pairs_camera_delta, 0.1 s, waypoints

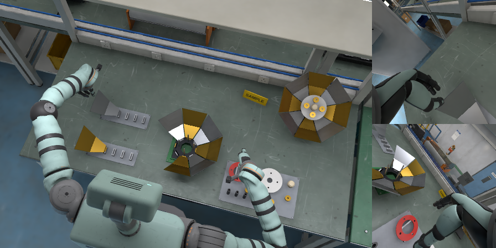R 221 166 1585, 2 41 91, 1 -91 41, 81, tips 13 -10 103, 17 85 106, 3 88 105. L -430 -132 1764, 30 46 83, 92 8 -38, 15, tips 13 -26 104, 20 -53 105, 5 -53 105. Base. Camera 1718, -1 -41 -91

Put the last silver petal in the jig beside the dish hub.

R: position x=+0 y=+0 z=+0 thumb thumb_x=+1 thumb_y=+1 thumb_z=+0 index index_x=+0 index_y=+2 index_z=-1 middle middle_x=+0 middle_y=+0 middle_z=+1 | L: position x=-1 y=+2 z=+12 rotation rx=+0.6 ry=-0.5 rz=-1.7 grip=+1 thumb thumb_x=+0 thumb_y=+0 thumb_z=+0 index index_x=+0 index_y=+0 index_z=+0 middle middle_x=+0 middle_y=+0 middle_z=+0 | base forward=+0 left=+1 turn_left=+0.1
